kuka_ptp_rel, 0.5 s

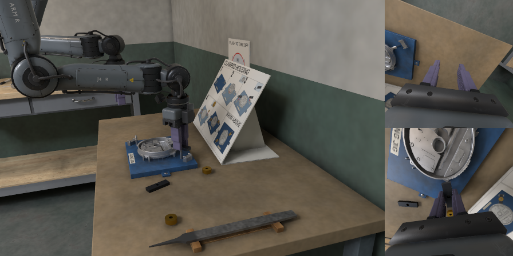R joints -2 0 -19 89 16 -87 50, 401 -137 65, 0 0 -100, 72 69 0, 19. L joints -35 12 -17 129 5 -91 28, 213 188 141, 0 0 -100, -23 97 0, 44. Torso joints 678. Base. Camera 300 -1014 431, 15 93 -34, 98 -17 -5

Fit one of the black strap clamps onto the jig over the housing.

R: PTP_REL {A1 0.11, A2 -0.60, A3 0.61, A4 -2.24, A5 -0.30, A6 2.01, A7 -0.29}
R: GRIP(0.0)
